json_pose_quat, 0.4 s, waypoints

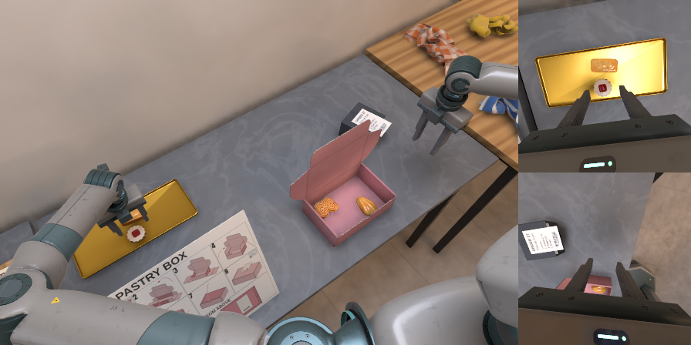R 614 -287 183, 0 0 -100, -90 -43 0, 56. L 565 596 80, 12 5 -99, 41 -91 0, 70. Base. Camera 21 293 1057, 55 -8 -83, -17 -98 -2
{"right": {"position": [0.614, -0.287, 0.183], "rotation": [0.001, 0.844, -0.536, 0.001], "gripper": 0.056}, "left": {"position": [0.565, 0.596, 0.080], "rotation": [0.012, -0.975, -0.211, -0.066], "gripper": 0.070}, "base": [0.000, 0.000, 0.000]}

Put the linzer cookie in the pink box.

{"left": {"position": [0.566, 0.599, 0.020], "rotation": [0.015, -0.976, -0.207, -0.068]}}
